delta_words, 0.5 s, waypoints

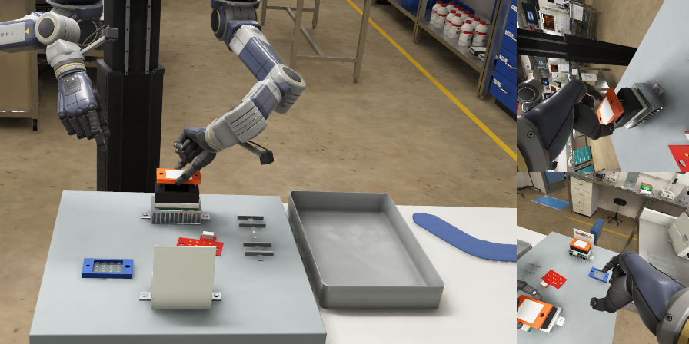R -252 591 1360, 42 90 5, 10 0 -99, 39, tips 15 10 124, 15 84 125, 6 43 74, -10 40 66, -21 39 59. L -104 704 1467, -61 79 -9, 15 -1 -99, 32, tips 15 -15 124, 15 -79 126, 6 -45 63, -10 -43 56, -22 -42 51. Base. Camera 815, 4 42 91, 100 -10 0

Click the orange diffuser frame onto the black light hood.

R open 1t500500500i500500500m500500500r500500500l500500500 L left 2 down 10 near 1 cw 1 tipright 1 close 15t501489499i501511499m500500500r500501500l500500500 B500500500
